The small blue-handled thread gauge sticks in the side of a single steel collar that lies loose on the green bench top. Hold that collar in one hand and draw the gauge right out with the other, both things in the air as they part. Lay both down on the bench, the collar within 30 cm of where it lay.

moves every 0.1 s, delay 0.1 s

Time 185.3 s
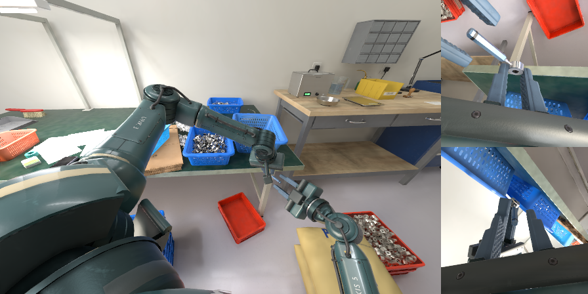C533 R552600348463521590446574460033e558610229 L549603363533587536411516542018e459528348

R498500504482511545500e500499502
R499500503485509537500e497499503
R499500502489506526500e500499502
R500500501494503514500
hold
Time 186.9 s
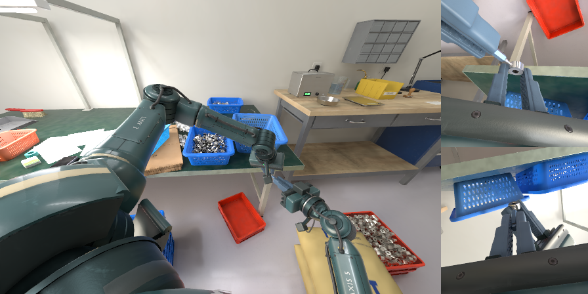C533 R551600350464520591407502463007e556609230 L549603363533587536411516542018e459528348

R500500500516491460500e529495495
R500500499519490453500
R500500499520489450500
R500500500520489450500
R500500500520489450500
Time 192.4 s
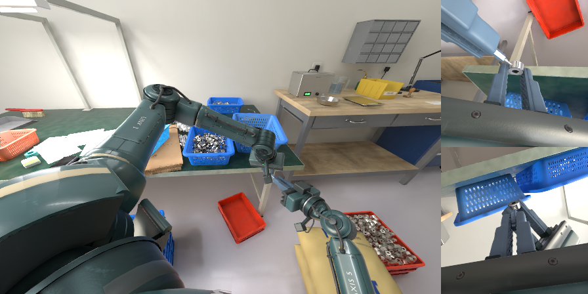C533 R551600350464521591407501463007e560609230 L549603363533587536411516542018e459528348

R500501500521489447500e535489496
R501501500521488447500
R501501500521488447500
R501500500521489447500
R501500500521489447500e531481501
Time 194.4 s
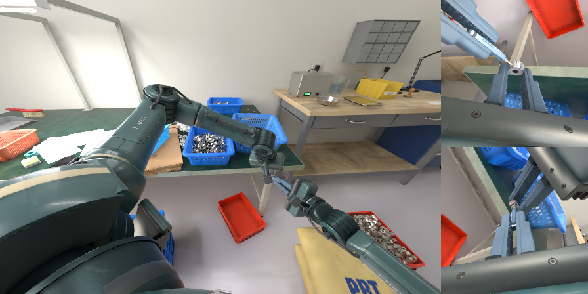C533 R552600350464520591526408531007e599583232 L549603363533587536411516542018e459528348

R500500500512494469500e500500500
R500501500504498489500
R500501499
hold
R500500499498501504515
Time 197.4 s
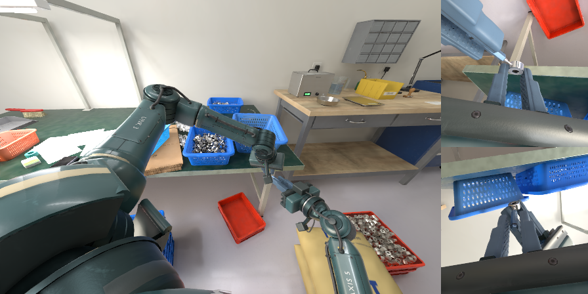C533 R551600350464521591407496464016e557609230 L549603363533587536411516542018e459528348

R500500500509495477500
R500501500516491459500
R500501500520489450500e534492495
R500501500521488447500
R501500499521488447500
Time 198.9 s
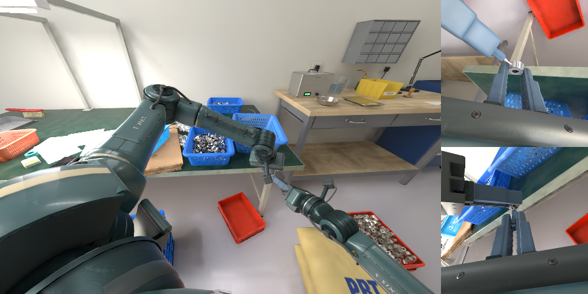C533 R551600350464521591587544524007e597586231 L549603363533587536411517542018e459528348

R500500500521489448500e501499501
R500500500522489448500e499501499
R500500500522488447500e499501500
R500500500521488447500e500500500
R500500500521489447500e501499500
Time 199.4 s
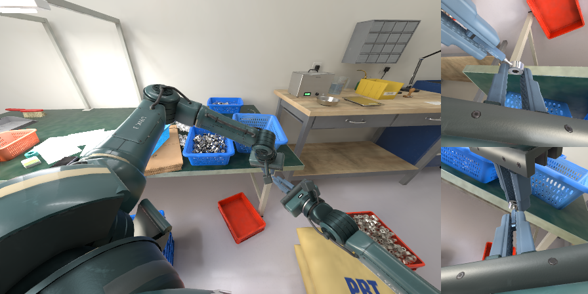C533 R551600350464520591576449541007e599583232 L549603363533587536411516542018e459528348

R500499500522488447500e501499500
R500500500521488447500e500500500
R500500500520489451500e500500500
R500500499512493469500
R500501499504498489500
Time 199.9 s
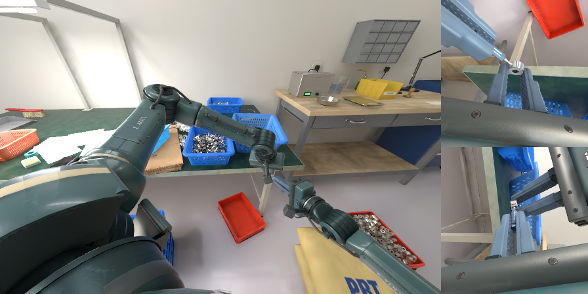C533 R552600351464520591476404512007e599583232 L548603363533587536411516542018e459528348

hold
hold
R500500500490505523515
R500500500481510546500
R499500500479512553500
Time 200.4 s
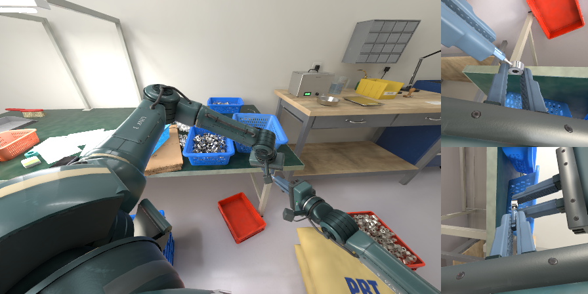C533 R552600351464520591481403514011e598584231 L549603363533587536411516542018e459528348

R499499501479512553500
R499499501479511553500
R500500500479512552500
R501501500479512552500
R500500500479512552500e471519498
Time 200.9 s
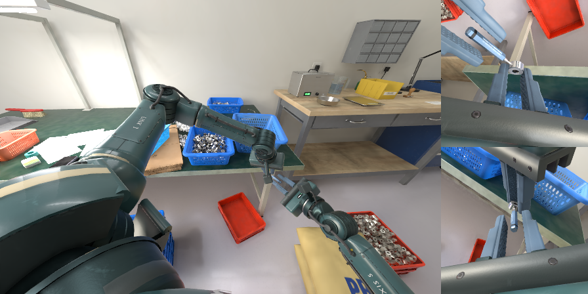C533 R551600351464521591574447541022e586598228 L549603363533587536411516542018e459528348

R500500500479512553500
R500500500479512553500
R500500500479512553500
R500499501479512552500
R499500501479511552500
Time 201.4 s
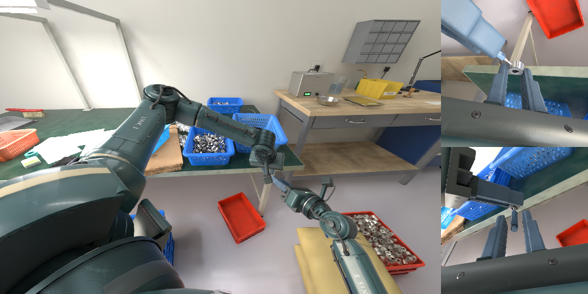C533 R551600350464521591583551522022e569607228 L549603363533587536411516542018e459528348

R499500500479511553500
R500500500478512553500e481503504
R500500500478512553500e496500501
R501500500478512553500e504499499
R500500500478512553500e502500500
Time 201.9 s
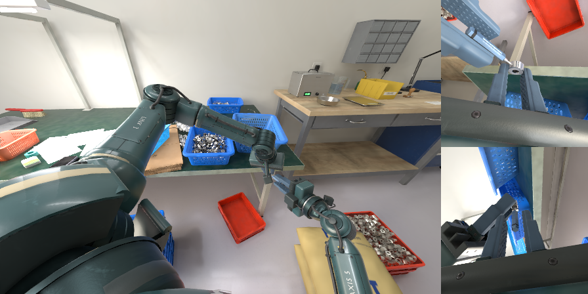C533 R551600350464521591499597477022e557609230 L549603363533587536411516542018e459528348

R500500500479512553500e501500500
R500499500479512553494e499500500
R500500500478511553500e500500500
R499500500479511552500e498500501
R500500500482510546500e500500500
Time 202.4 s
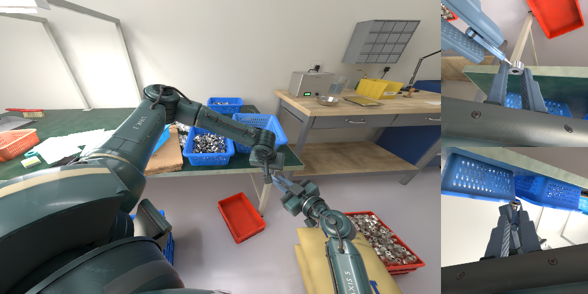C533 R551600351464521591416534458016e557609230 L549603363533587536411516542018e459528348

R500500500486508534484e501500500
R501500500497501506500
R500499500509495477500
R500500500517491459500
R500500500520489450500
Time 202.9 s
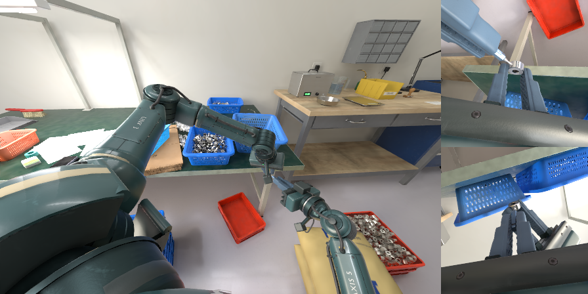C533 R551600351464521591407493464007e560609230 L549603363533587536411516542018e459528348

R500500500521488447500e535490496
R500500500521488447500
R500500500521488447500
R500500500522488447500e533482500
R501500500522488447500
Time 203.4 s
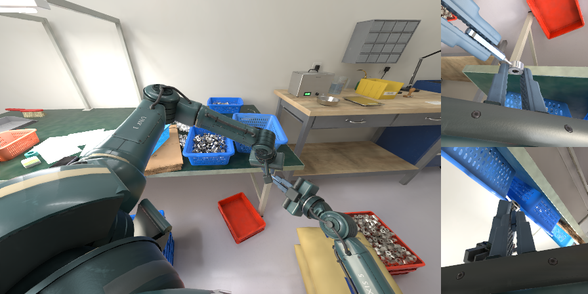C533 R551600351464521591456582463007e578603228 L549603363533587536411516542018e459528348

R501500500521489447500e529477503
R500500500521489447500
R501500500521488447500
R501500500521488447500
R501500500521489447500
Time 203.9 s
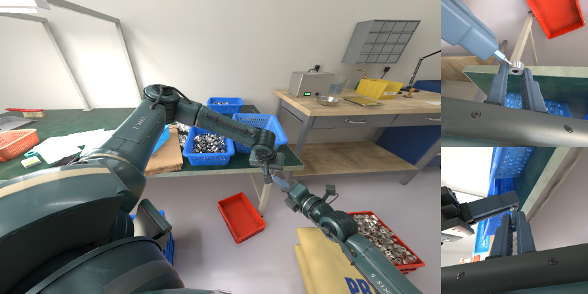C533 R551600351464521591555584503007e594590230 L549603363533587536411516542018e459528348

R500500500521489447500
R500500500521488448500e507488504
R500500500521488448500e504494502
R500500500521488447500e501498501
R500500500522488447500e500500500
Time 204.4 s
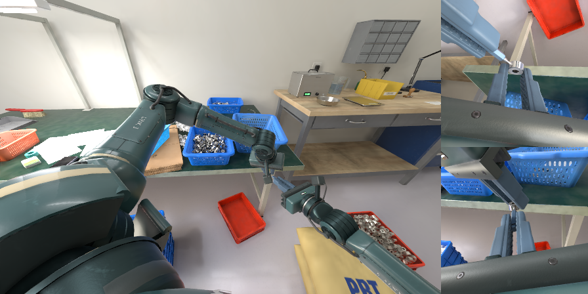C533 R551600351464521591592491539007e599583232 L549603363533587536411516542018e459528348

R500500500522488448500e500500500
R500500500521489447500e500501500
R500500500521489447500e500500500
R500500500522488447500e500500500
R500500500520489450500e500499500
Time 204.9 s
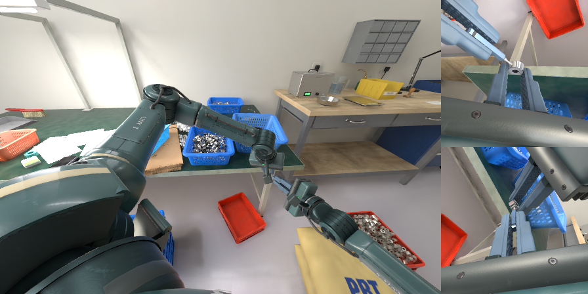C533 R551600351464521591515405527007e599583232 L548603363533587536411516542018e459528348

R500500500512493469500
hold
hold
R500501500491505523515
R500501500482510545500
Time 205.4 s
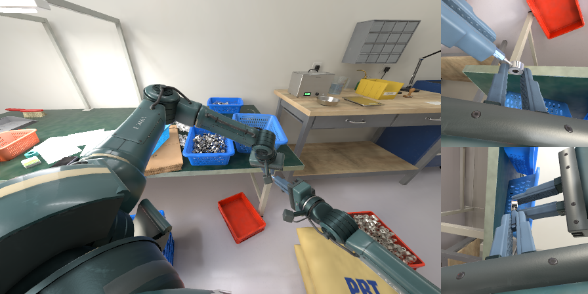C533 R551600351464520591467406508007e599582232 L549603363533587536411516542018e459528348

R500500500479512553500
R500500500478512553500
R499500500478512553500
R500500500479512553500
R500500500479512552500
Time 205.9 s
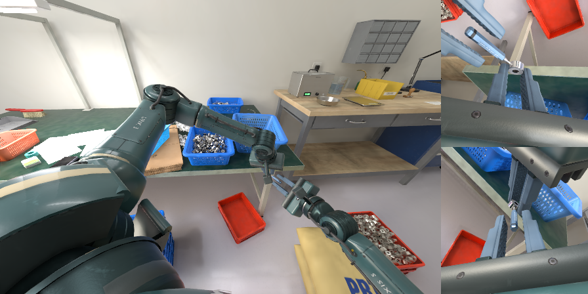C533 R551600351464521591559430540022e591593229 L549603363533587536411516542018e459528348

R500500500479512552500
R499500500479512553500
R500500500479512553500
R500500500479512552500
R500499501479512552500
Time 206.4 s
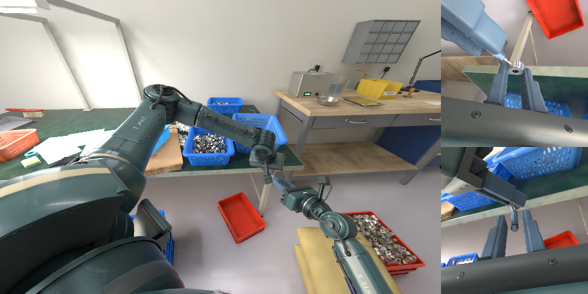C533 R551600350464521591590531529022e573605228 L549603363533587536411516542018e459528348

R500499501479512553500
R500500500478512553500
R499500500478512553500e480503504
R499500500479512553500e493501501
R500500500479512553500e499500500
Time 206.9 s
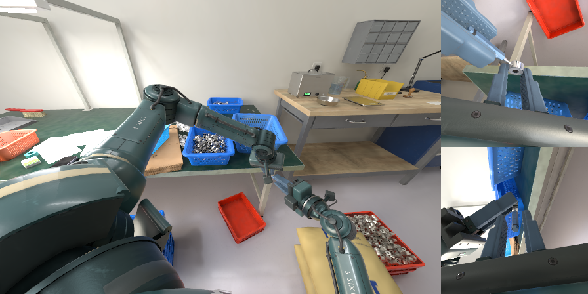C533 R551600350464521591520597485022e557609230 L549603363533587536411516542018e459528348

R500500500478512553500e503500500
R500500500478511553500e502500501
R501499500479512553494e501500500
R500499500479512553500e499500500
R500500500479511552500e500500500
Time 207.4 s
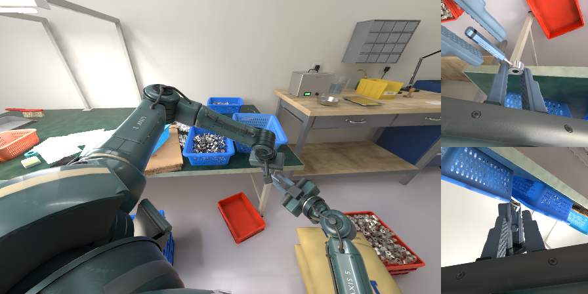C533 R551600350464521591426554459018e557609230 L549603363533587536411516542018e459528348

R500500500481510546500e501500500
R500500500486507534484e501500500
R500500500498501506500
R500500500509495477500e519497496
R500500500517491459500
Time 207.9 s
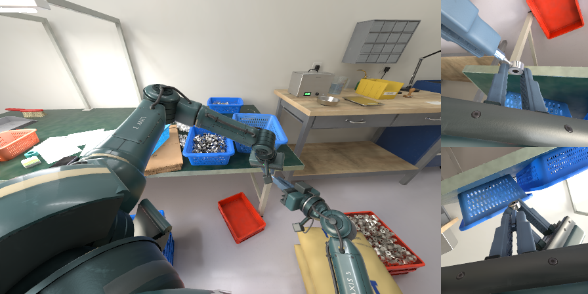C533 R551600350464520591407487466008e558609230 L548603363533587536411516542018e459528348

R500501500520489450500
R500501500521489447500
R500501500521488447500e535487498
R501500500521488447500
R501500500521489447500e532481500
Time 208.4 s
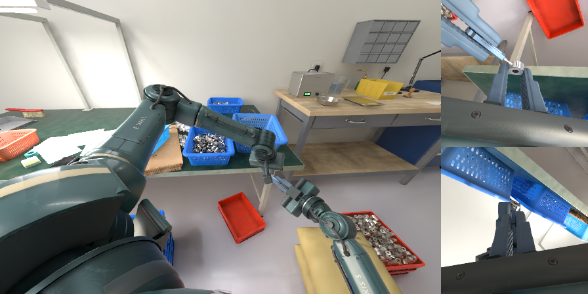C533 R551600351464520591438568460007e575605228 L549603363533587536411516542018e459528348

R500500500521489447500
R501501500521488446500
R501501500521488446500e527476505
R501500500521489447500
R500500500521489447500
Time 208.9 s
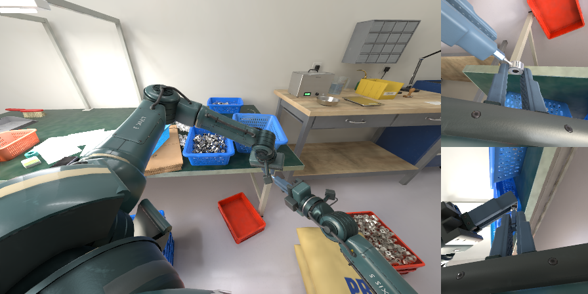C533 R551600350463521591546589498007e592593229 L549603363533587536411517542018e459528348

R500500500521488447500
R500500500521488448500
R500500500521489448500
R500500500521489448500e502497501
R500500500521488447500e500500500
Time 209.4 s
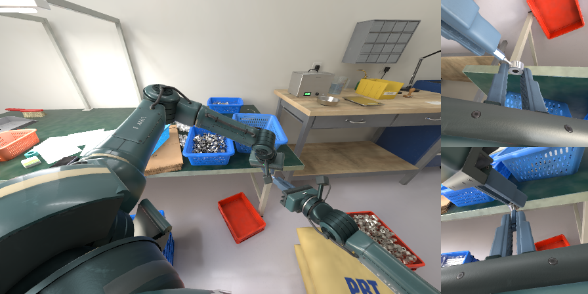C533 R551600350464520591593501536007e599583232 L549603363533587536411516542018e459528348

R500500500521488447500e499501500
R500500500521488447500e499501500
R500500500521488447500e500501500
R499500500521488447500e501499501
R499500500522488447500e501498501
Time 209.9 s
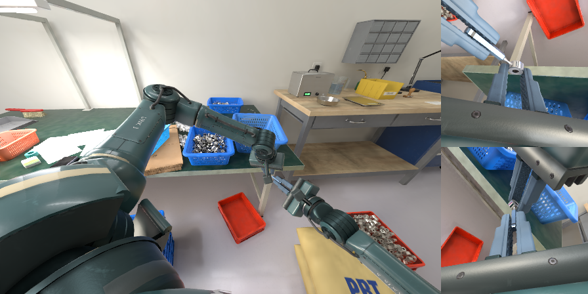C533 R552600351464521591545418536007e599584232 L549603363533587536411516542018e459528348

R499500500520489451500e501498500
R500501500512493469500
hold
hold
R500500499490505523515
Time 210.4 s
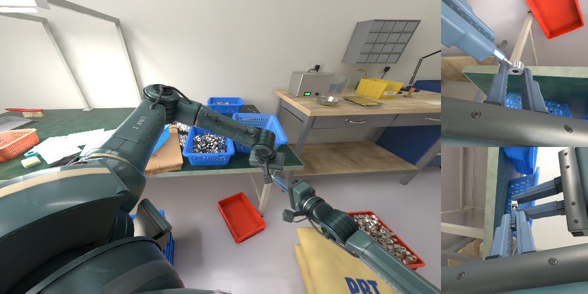C533 R551600351464520591467406508007e599582232 L548603363533587536411516542018e459528348

R500500499481510545500
R500499500479512552500
R499499501479512553500
R499500501479512553500
R500500500479512553500
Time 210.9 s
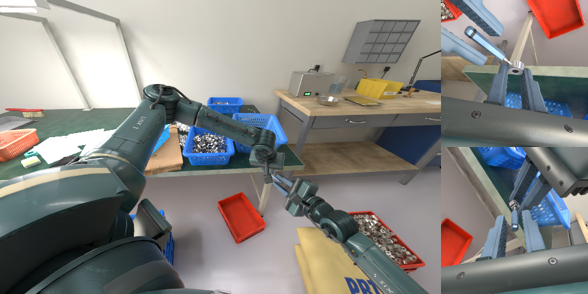C533 R551600350464521591542416536022e593591230 L549603363533587536411516542018e459528348

R500500500479512553500
R500500500479512552500
R500500500479512552500
R500499500479512553500
R500500500479512553500
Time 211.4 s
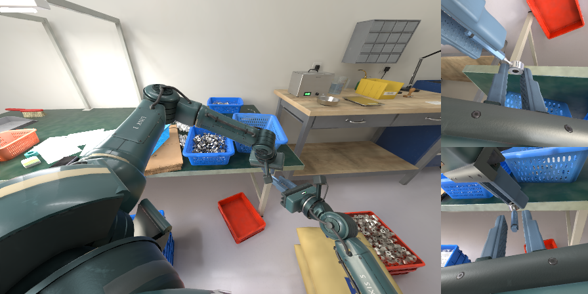C533 R551600350464521591593509535022e576604228 L549603363533587536411516542018e459528348

R500500501479512552500
R500500501479512552500
R500500500479512553500e472504505
R500500500478512553500e483502503
R500500500478512553500e495500502
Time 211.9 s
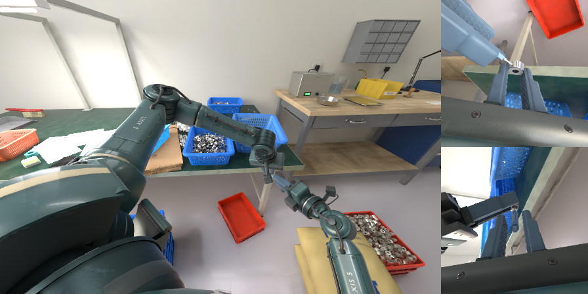C533 R551600350464521591540592495022e559609230 L549603363533587536411516542018e459528348

R499500500479512553500e498500500
R500499500479512553500e500500500
R500499500479511553500e503500500
R500500500479511553494e502500500
R500500500478512553500e501499500
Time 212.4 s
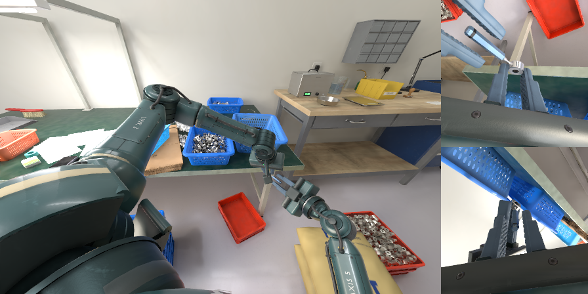C533 R551600350464521591450578462022e557609230 L549603363533587536411516542018e459528348

R500500500478512552500e498500501
R500500500482510546500e499500500
R500500500487507534484e501500500
R500500500497501506500
R500500500509495477500
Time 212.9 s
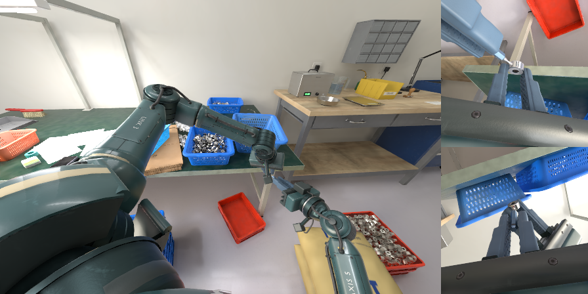C533 R551600350464520591407485466008e557609230 L549603363533587536411516542018e459528348

R500500500517491459500
R500500500520489450500e534492495
R500500500521488447500
R501501500521488447500
R500501500521489447500
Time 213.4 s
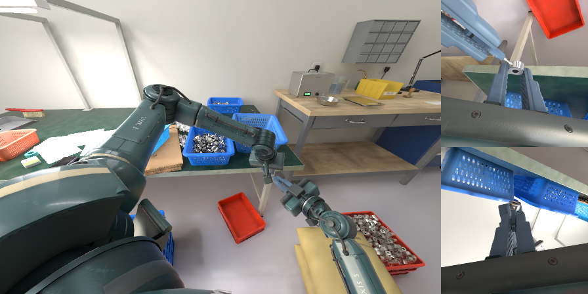C533 R551600350464521591425551458007e571606228 L549603363533587536411516542018e459528348

R501500500521489447500e532482500
R501500500521488447500
R501500500521488447500
R501500500521489447500e526477504
R501500500521489447500
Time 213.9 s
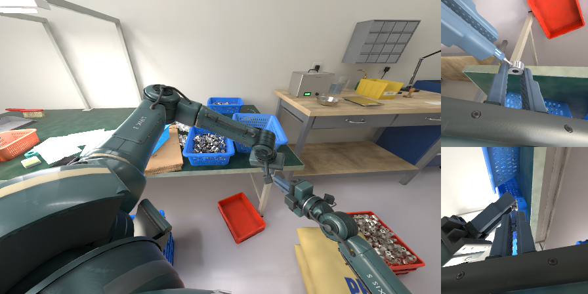C533 R551600350463521591527596489007e588596229 L549603363533587536411516542018e459528348

R501500500521488447500
R500500500521488447500
R500500500522488447500
R500500500522488448500e506491503
R500499500521489448500e502497501
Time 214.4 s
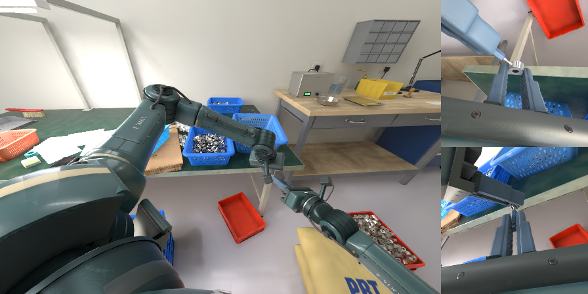C533 R551600350464521591592523531007e598584231 L549603363533587536411516542018e459528348

R500499500521489448500e500500500
R500499500521488447500e500500500
R500500500522488447500e500499500
R500500500522488447500e500499500
R500500500521488447500e500500500
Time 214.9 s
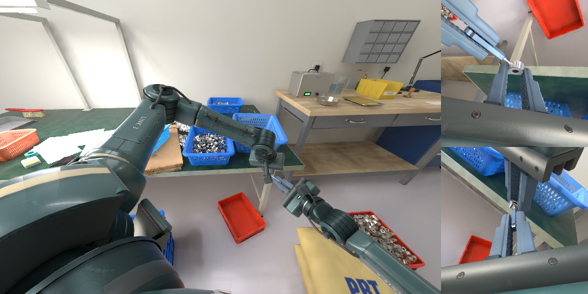C533 R551600350464521591554425538007e599583232 L548603363533587536411516542018e459528348

R499500500521488447500e500501500
R499500500520489451500e500500500
R499500500512493470500
R500500499504497489500
hold
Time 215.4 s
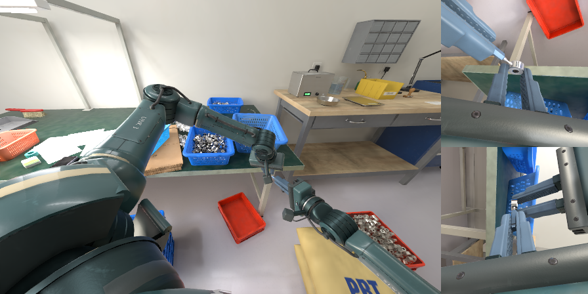C533 R551600351464520591469405509007e599583232 L548603363533588536411516542018e459528348

hold
R499500500491505523515
R499501500482510546500e488519495
R500501500479511553500
R501500500478512553500
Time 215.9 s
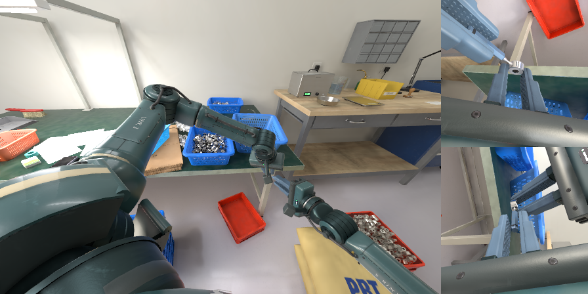C533 R551600350464520591501402522018e597587231 L549603363533587536411516542018e459528348

R500499500478512553500
R499500500479512553500
R500500500479512552500
R500500500479512552500
R500500500479512553500
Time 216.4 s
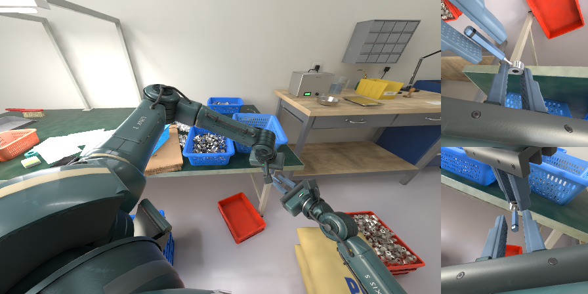C533 R551600350464521591585466541022e583600228 L549603363533587536411516542018e459528348

R500500501479512553500
R500500501479512553500
R500500500479512552500
R500500500479512552500
R499499500479512553500e473504505
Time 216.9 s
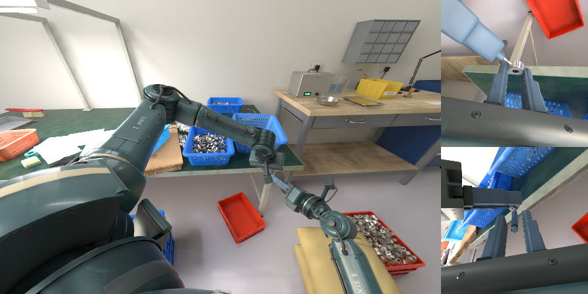C533 R551600350464521591572568513022e564608229 L549603363533587536411516542018e459528348

R500500500478512553500e488501503
R500500500478511553500e496500502
R500500501479512553500e500500501
R500500500479512553500e499500500
R500500500478512553500e501500500
